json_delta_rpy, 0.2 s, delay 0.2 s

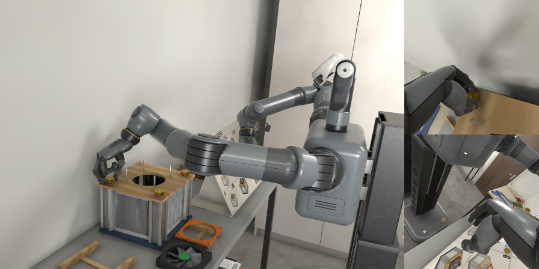R 336 -196 136, 0 0 -100, -34 94 0, 44, tips 17 16 123, 26 77 124, 6 77 124, -13 40 66. L 702 213 194, 0 0 -100, -70 -71 0, 19, tips 17 -30 123, 25 -64 124, 6 -67 124, -13 -40 63. Base. Camera 61 1182 697, 32 -90 -29, -94 -35 6

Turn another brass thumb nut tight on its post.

{"right": {"grip": 0.47}, "left": {"position": {"x": -0.5, "y": -0.1, "z": -0.1}, "rotation": {"roll": -0.2, "pitch": -0.4, "yaw": -22.2}, "grip": 0.04, "thumb": {"thumb_x": 0.2, "thumb_y": -2.8, "thumb_z": -0.9}, "index": {"index_x": 0.0, "index_y": 1.1, "index_z": 0.2}, "ring": {"ring_x": 0.0, "ring_y": 0.0, "ring_z": -1.2}}}
